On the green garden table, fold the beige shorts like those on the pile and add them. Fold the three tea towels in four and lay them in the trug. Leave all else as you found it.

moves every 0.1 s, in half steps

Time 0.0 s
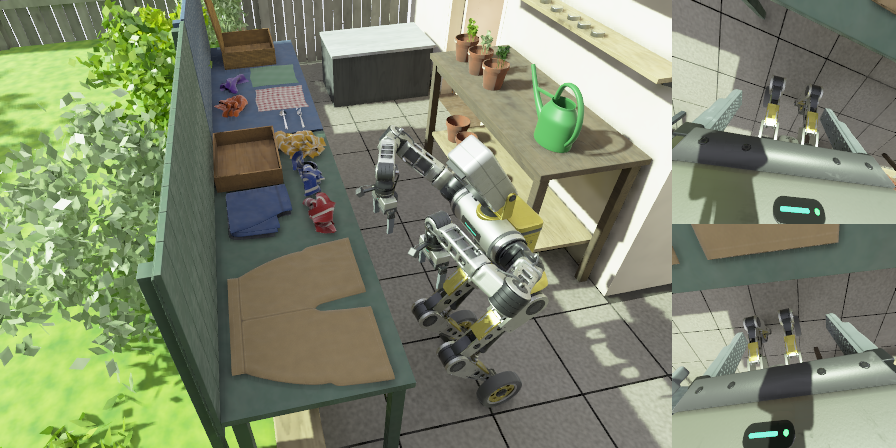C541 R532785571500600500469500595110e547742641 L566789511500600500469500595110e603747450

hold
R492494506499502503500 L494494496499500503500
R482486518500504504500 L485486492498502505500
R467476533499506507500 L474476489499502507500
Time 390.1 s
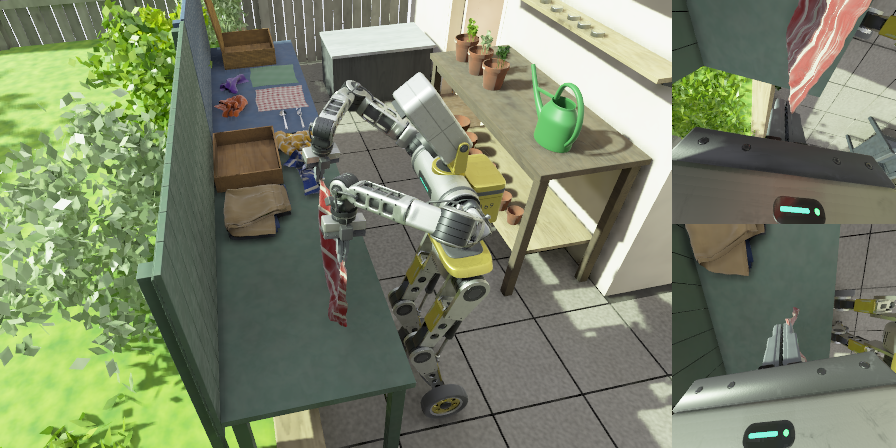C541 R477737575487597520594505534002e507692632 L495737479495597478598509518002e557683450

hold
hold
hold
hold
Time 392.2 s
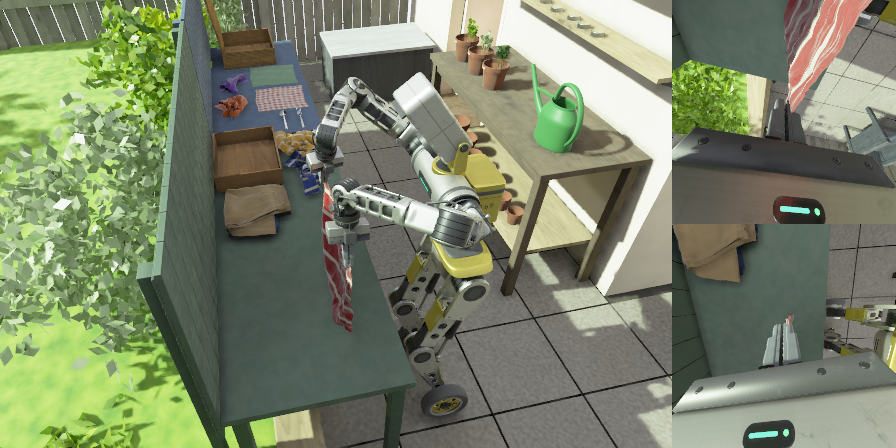C541 R481742577491596527593499536002e508689631 L499742477501596472598504517002e557683450

R515518508507498496500e504492495 L517518498495500494500
R515518508509498495500 L519518497495500494500
R514518509508498494500 L516518496493500495500
R511514508506500495500 L512516496495500496500
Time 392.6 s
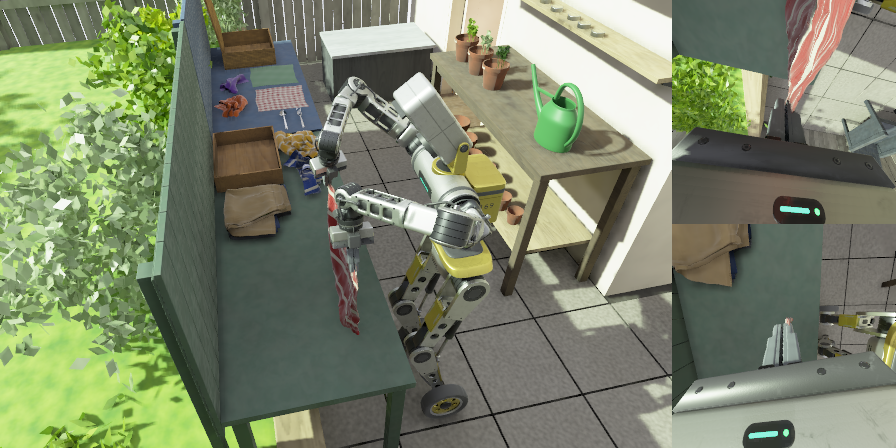C541 R484746579494595532593494537002e508689630 L503746477505594467598501517002e556683450

R508510507 L510510497495500496500
R505506502502500499500 L506506499
hold
R500500500
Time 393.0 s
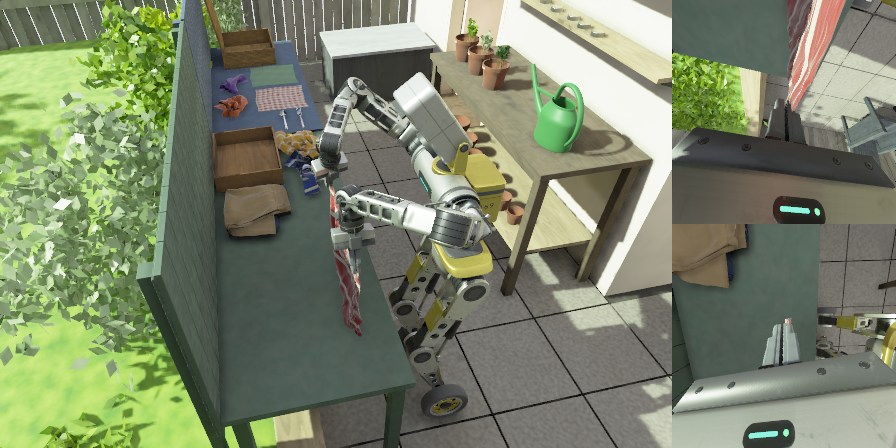C541 R485747579494594533593493537002e508689630 L504747477506594466598500517002e556684450

hold
hold
hold
hold
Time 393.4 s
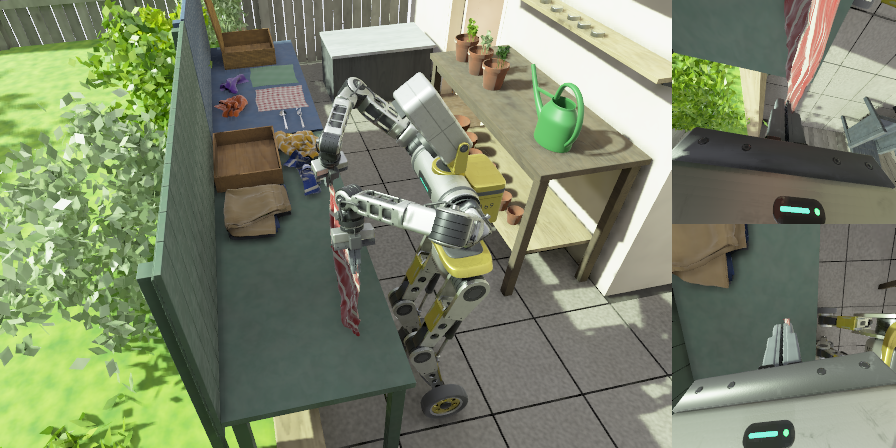C541 R485747580494594533593493537002e508689630 L504747477506594466598500517002e556684450

hold
hold
hold
hold
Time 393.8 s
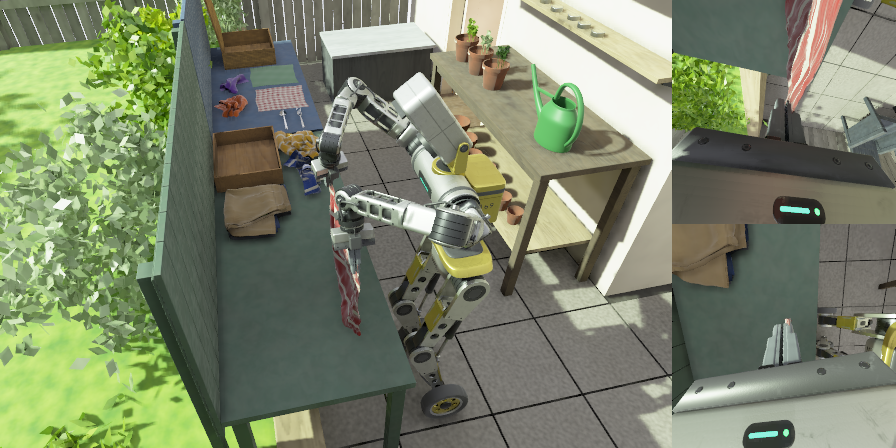C541 R485747580494594533593493537002e508689630 L504747477506594466598500517002e556684450

hold
hold
hold
R496508500 L497506499
R491516500 L492516497
